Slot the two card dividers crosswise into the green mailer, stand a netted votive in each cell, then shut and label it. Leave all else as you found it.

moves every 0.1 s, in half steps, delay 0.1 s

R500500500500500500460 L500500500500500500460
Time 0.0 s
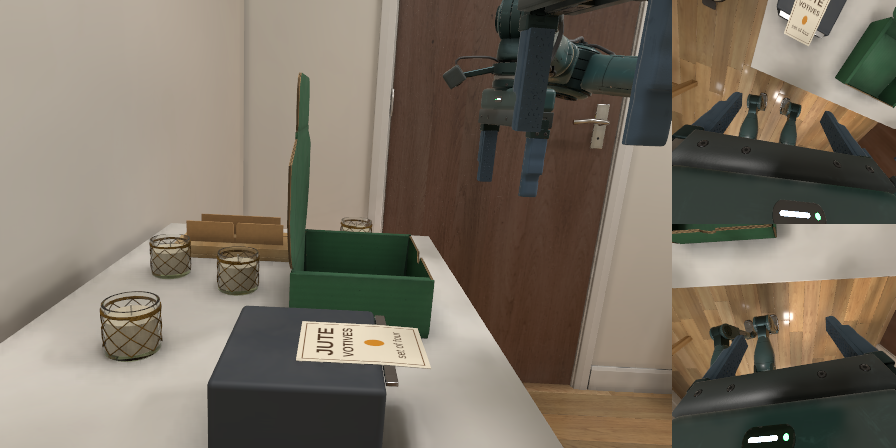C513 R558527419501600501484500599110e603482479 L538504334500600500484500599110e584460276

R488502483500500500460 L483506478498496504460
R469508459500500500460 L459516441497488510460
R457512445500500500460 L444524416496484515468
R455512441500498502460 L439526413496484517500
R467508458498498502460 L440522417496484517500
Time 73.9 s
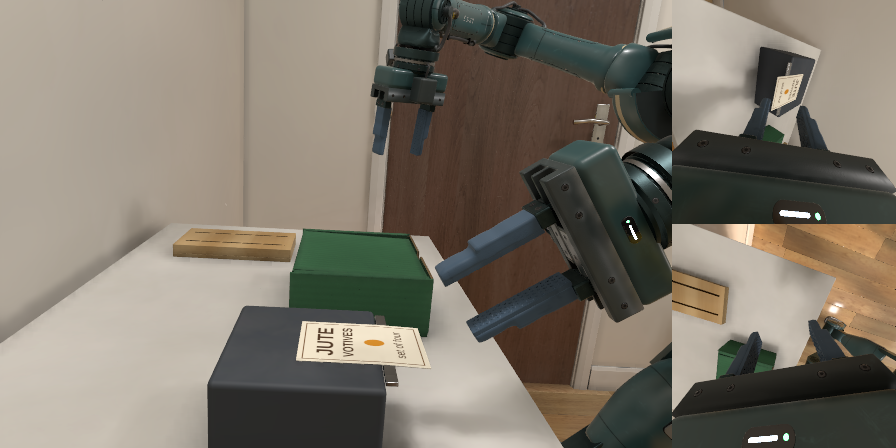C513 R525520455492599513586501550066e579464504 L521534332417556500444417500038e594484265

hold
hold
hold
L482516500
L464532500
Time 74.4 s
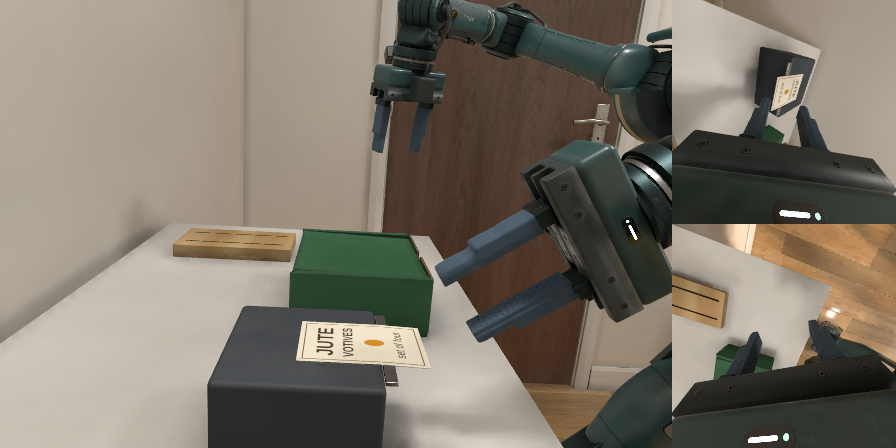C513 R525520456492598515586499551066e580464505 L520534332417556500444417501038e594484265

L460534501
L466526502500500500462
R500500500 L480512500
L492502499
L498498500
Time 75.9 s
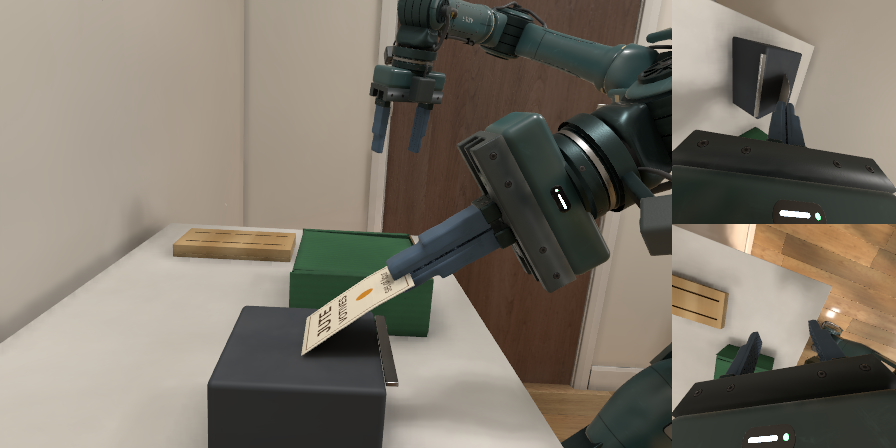C513 R525520456492598515586499551066e580464505 L510528335417556500444417500000e588481268

L503498594500500502500e417488564
L506506584500500504500e427496567
L508508582e432500573
L507508590500502504500e433502583
L507510596
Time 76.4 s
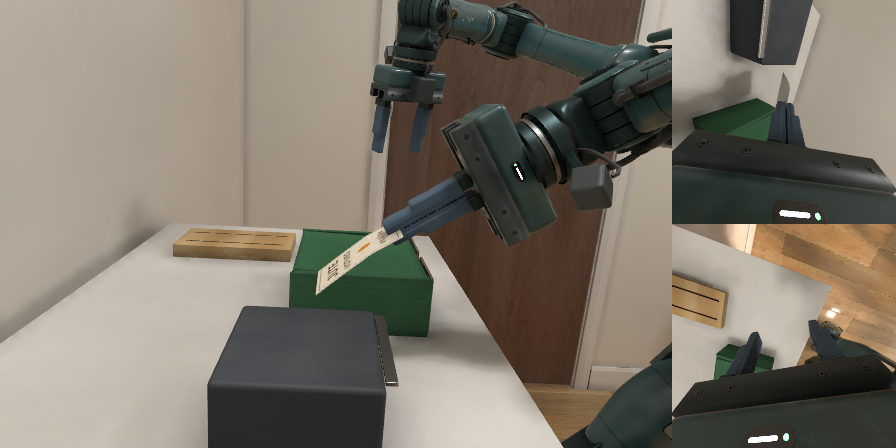C513 R525520456491598515586499551066e580464505 L511528360416554500446416500000e568478286

L509510596500500502500
L509510594500500502500
L507510596500502504500
L507510596500502504500
L508510588500502504500e477508591
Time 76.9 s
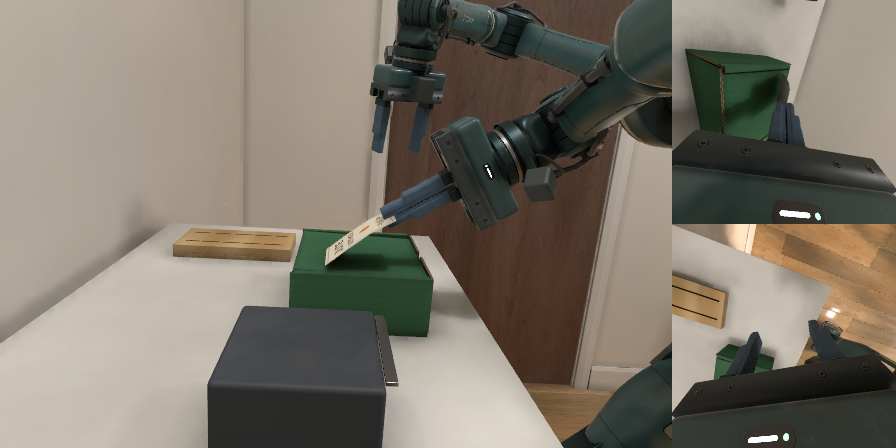C513 R525520456491598515586499551066e580464505 L513531386414551501449414501000e553481312

L506504554e489502556
L502502518
hold
hold
hold
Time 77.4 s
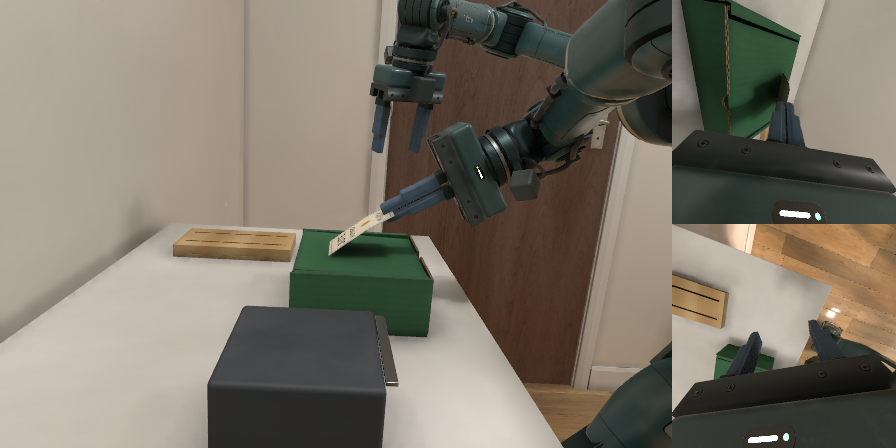C513 R525520456492598515586499551066e580464505 L514532396413550502450413501000e550483325

hold
L500498498
hold
hold
hold
L492504501
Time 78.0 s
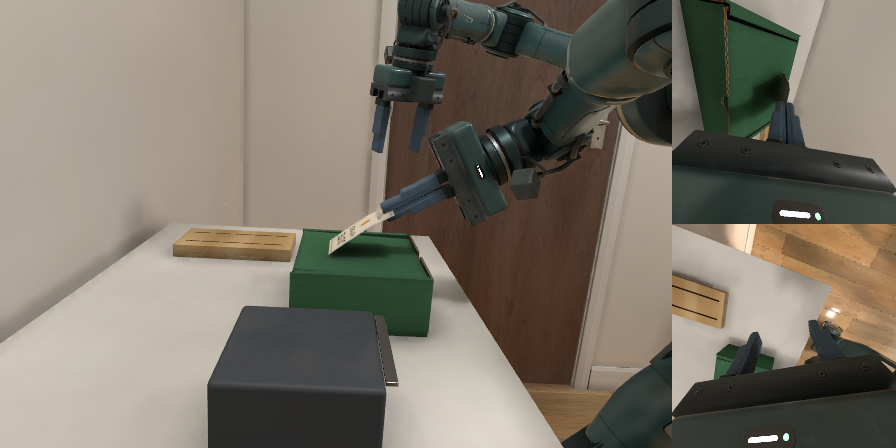C513 R525520456491598515586500551066e580464505 L514532396413550502450413501000e550482324

L486510502500498500500
L494520501
L504526502
L508526501
L508522501
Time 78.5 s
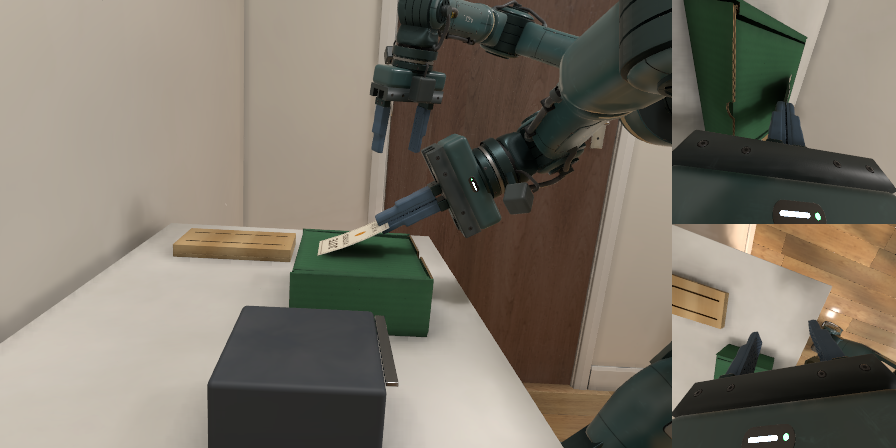C513 R525520456491598515586500551066e580464505 L513536396413550501450413500000e549485325

L506518499
L504516500
hold
L500502500
hold
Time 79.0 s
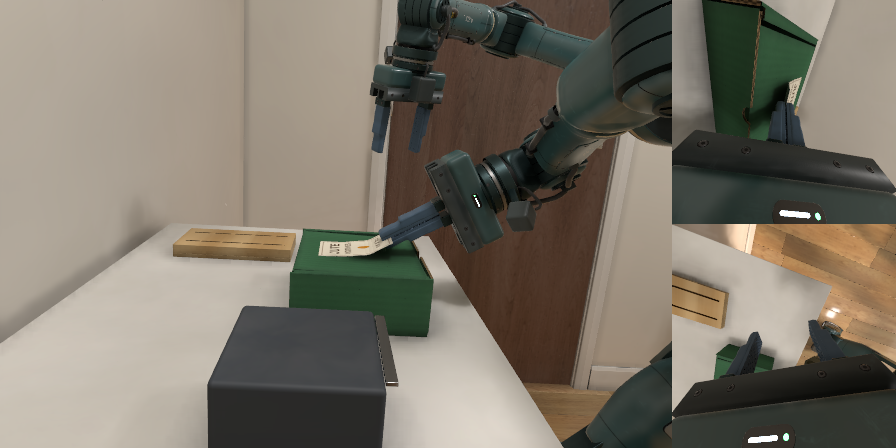C513 R525520456491598515586500551066e580464505 L514540396413550501450413500000e549488326

hold
L500500500500500500512
hold
hold
hold
L510498499
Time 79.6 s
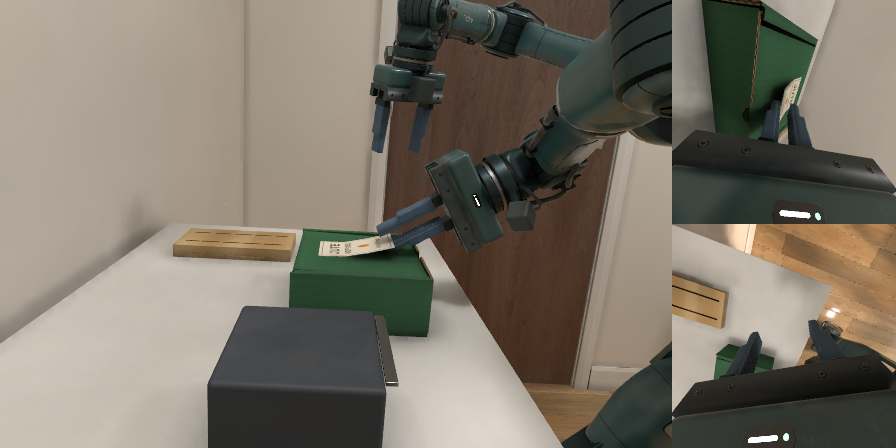C513 R525520456492598515586499551066e580464505 L514540396413550501450413500012e549488326

Re502500500 L528498499500500498500e499490508
L538494499500500496500e500474514
L540492501499500494500e499472512
L528486501499500488500
L512480499499500476500
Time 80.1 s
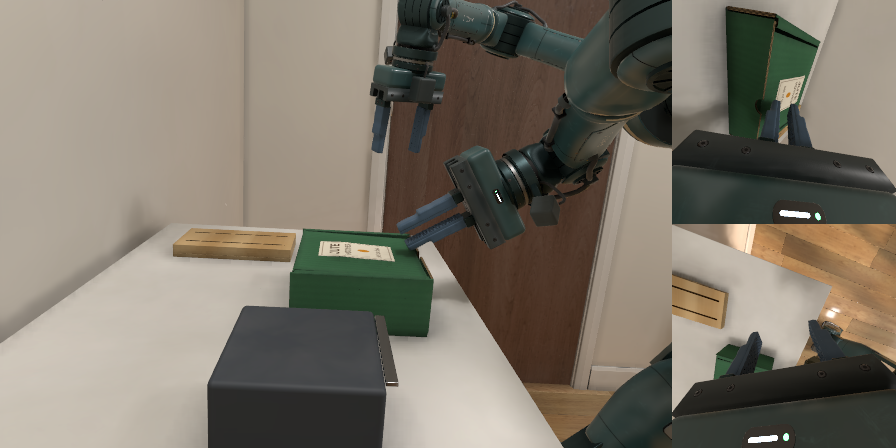C513 R525520456492598515586499551066e580464505 L522539396415552501448415501012e549483328

L490478499500500468500
L466478500500500466500
L438486501500500466500
L410502503500500466500
L403514502499500476500
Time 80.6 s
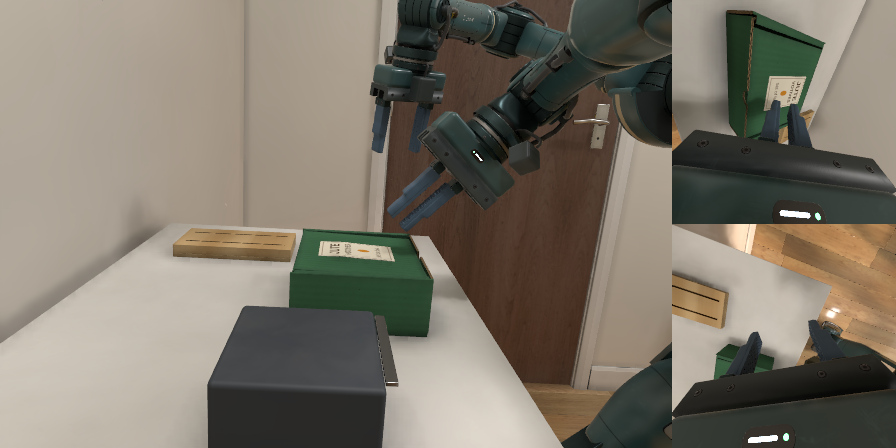C513 R525520456491598515586500551066e580464505 L516534396433574500426433501012e550479322

L413522500501500490500
L440520501
L474510499
hold
hold
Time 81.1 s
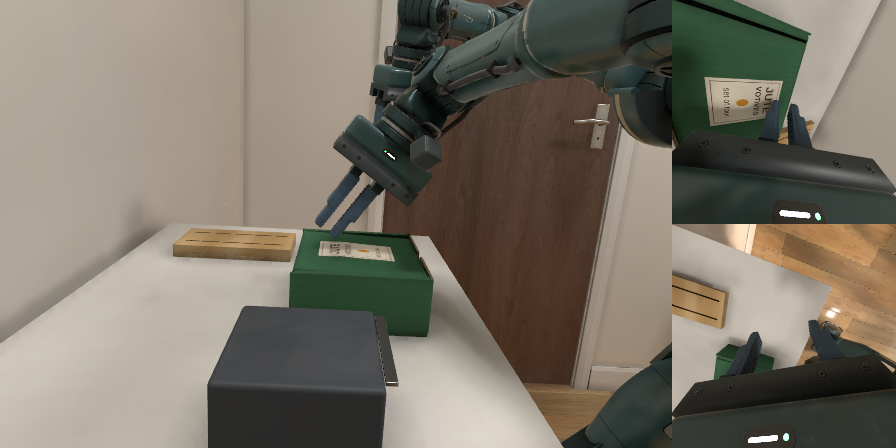C513 R525520456492598515586499551066e580464505 L497538396442581501419442501012e550482325

hold
hold
hold
L500502502
hold
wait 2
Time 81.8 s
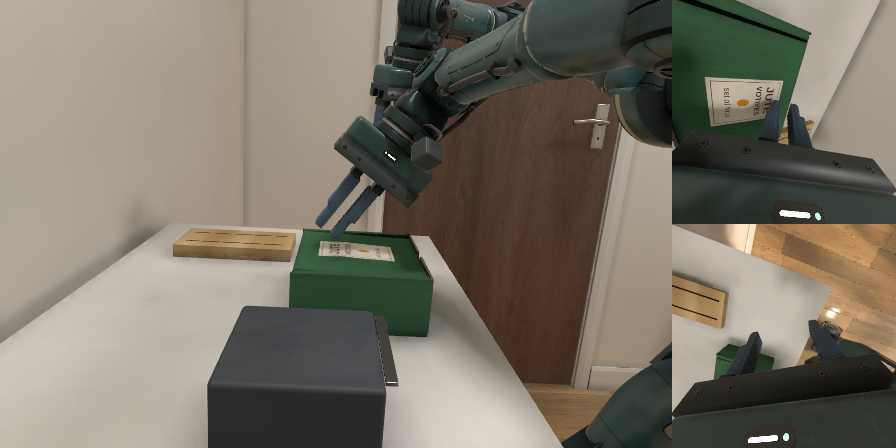C513 R525520456492598515586499551066e580464505 L497538396441581501419441501012e550482325

L496504500
L492512499
L494522499
L498528500
L500520500
hold
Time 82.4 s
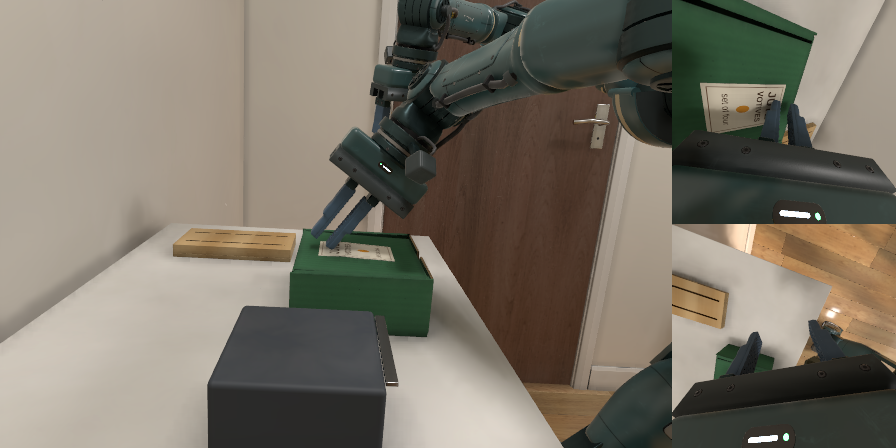C513 R525520456491598515586500551066e580464505 L496542396441581501419441501012e549485325

hold
L504496500
L510484499
L532484498
L550494500
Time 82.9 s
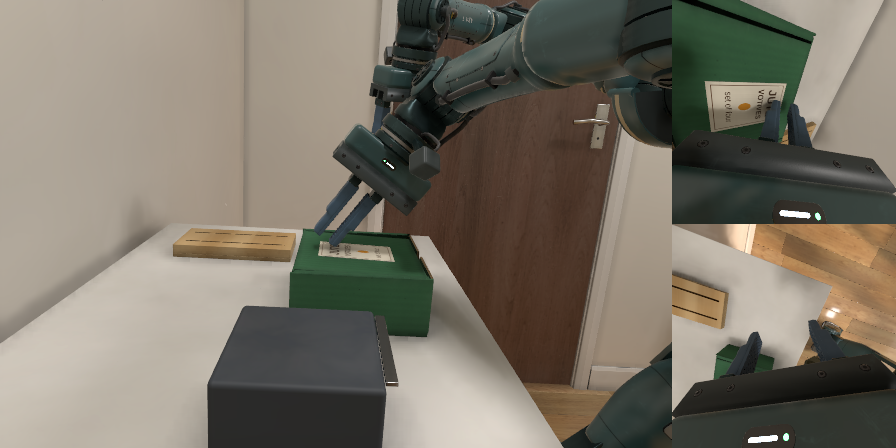C513 R525520456492598515586499551066e580464505 L497540396441581500419441501012e549484325

L534514500
L510528499
L500522500
L502508500
L504496500
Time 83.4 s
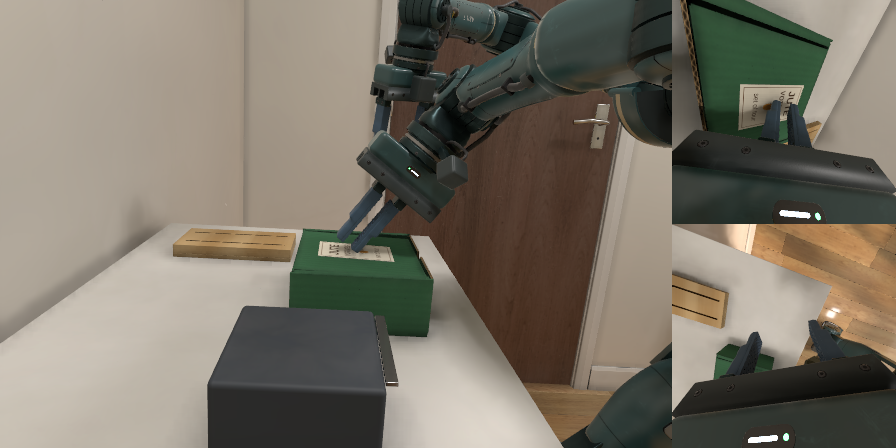C513 R525520456491598515586500551066e580464505 L504542396441580501420441501011e550484323

L510484499
L532482500
L548494500
L534514500
L510528499
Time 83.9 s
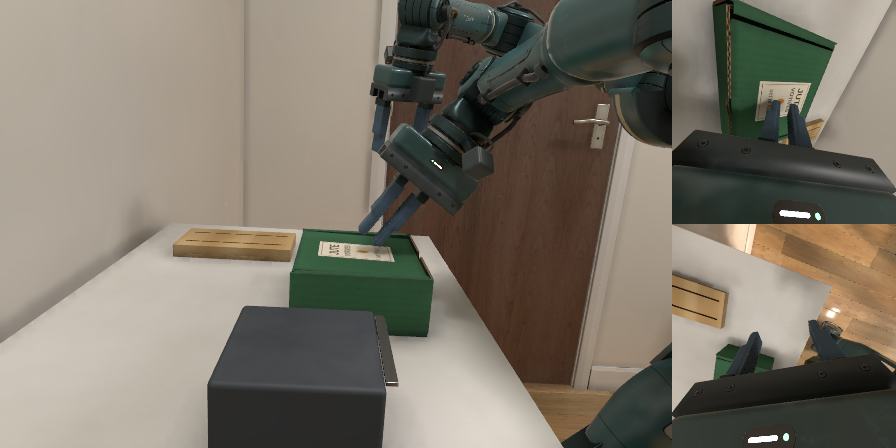C513 R525520456491598515586500551066e580464505 L511541396441581501419441501012e550483322

L500522500
hold
L500510500
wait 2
L500490500
L502466498500502498539e503474494
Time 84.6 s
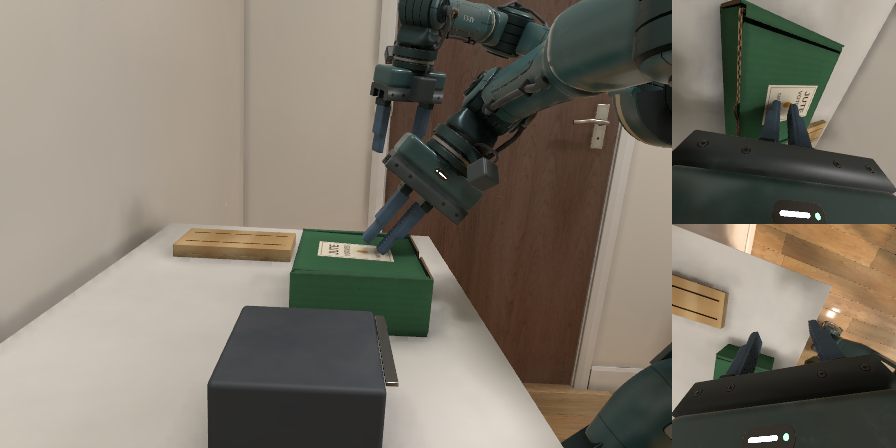C513 R525520456491598515586500551066e580464505 L511542396441581501419441501011e550484322

L510446479500508500500
L521438459500512500500
L524438451500514500500
L524438451500514500500
L524438451500516500500
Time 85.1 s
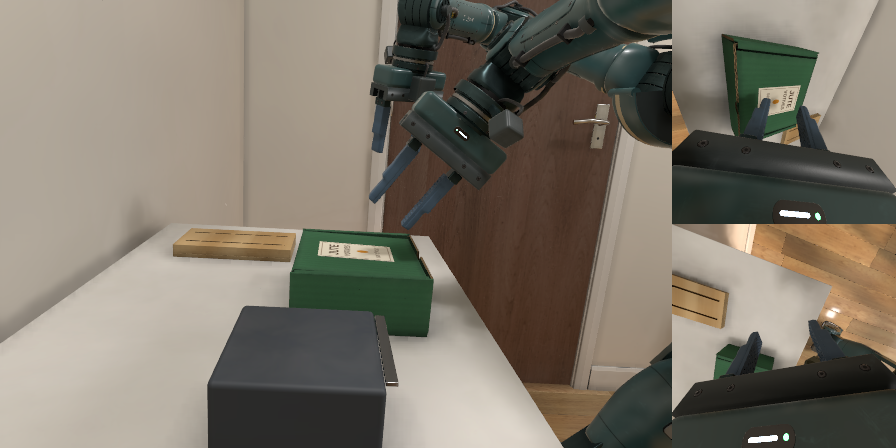C513 R525520456492598515586500551066e580464505 L515529388441581505419441507042e554476311

L525442453498514500500
L515466472498508500500
L503490492
L498500500500500498500
hold
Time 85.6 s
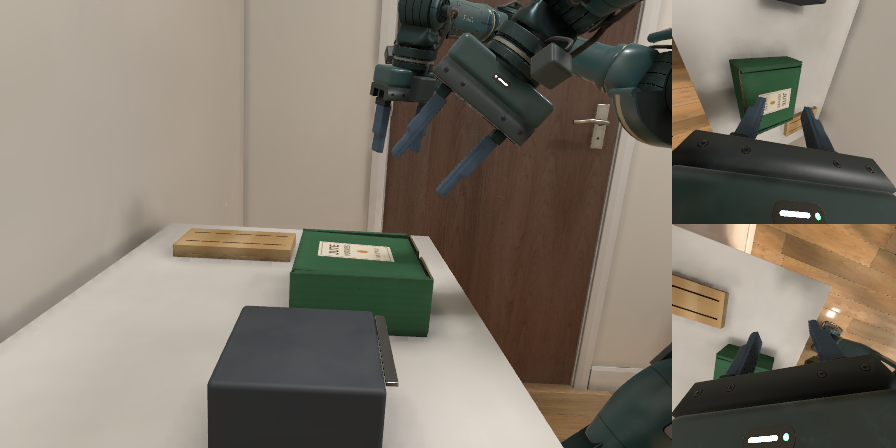C513 R525520456492598515586500551066e580464505 L520517379442581511421441516050e560471299

hold
hold
hold
hold
hold
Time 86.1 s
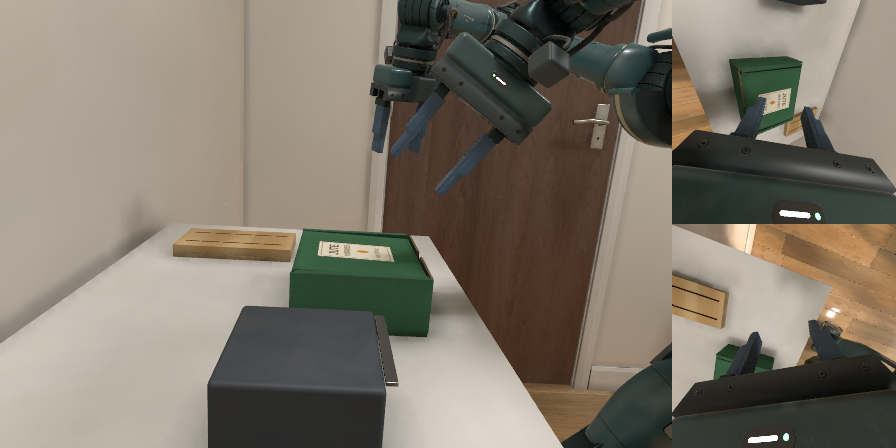C513 R525520456492598515586499551066e580464505 L520517379443581511420442515050e560471299

hold
hold
hold
hold
hold
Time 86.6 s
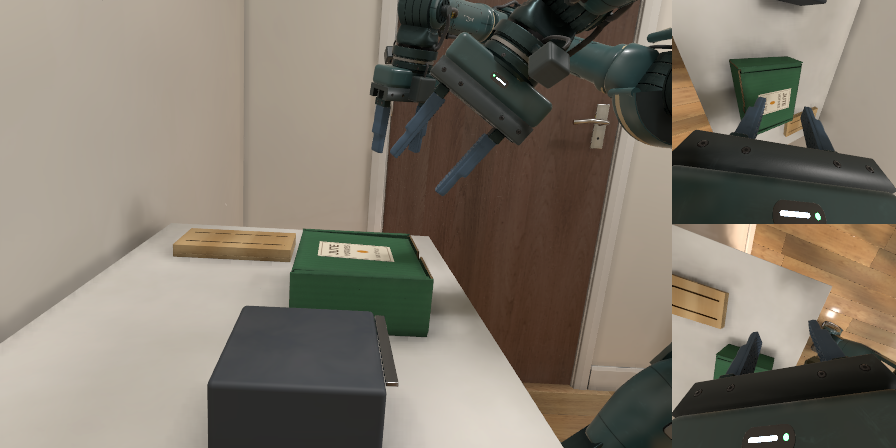C513 R525520456492598515586499551066e580464505 L520517379443581511420442515050e560471299

done
